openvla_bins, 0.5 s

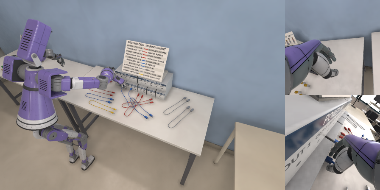R -205 -87 1649, 9 65 75, 92 23 -32, 28, tips 15 25 125, 24 68 125, 6 69 126, -10 40 66. L -830 -317 1692, 13 69 71, 21 68 -70, 25, tips 15 -27 124, 24 -67 125, 7 -67 125, -10 -41 66. Base. Camera 1113, -3 -72 -69

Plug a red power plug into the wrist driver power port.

123 126 96 128 127 127 67 128 128 128 128 127 128 128 128 128 128 128 128 128 128 128 128 128 128 67 128 128 128 128 128 128 128 128 128 128 128 128 128 128 128
